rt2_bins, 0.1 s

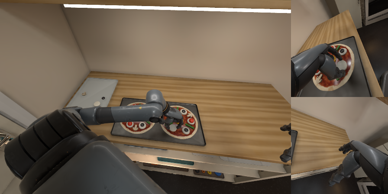R 488 -224 1094, 0 0 -100, 99 -12 0, 96, tips 17 -13 122, 29 106 123, 6 107 125, -18 107 121. L 429 109 897, -13 -13 -98, -79 62 2, 20, tips 16 -22 123, 26 -72 125, 6 -44 66, -13 -42 59. Base. Head 38 48. Camera 112 49 1450, 53 41 -74, 62 -79 0

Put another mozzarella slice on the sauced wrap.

0 128 128 128 128 128 128 0 128 128 128 128 128 128 128 128 128 128 128 128 129 128 126 128 128 128 242 128 128 128 128 128 128 128 128 128 128 128 128 128 128 128 128 128
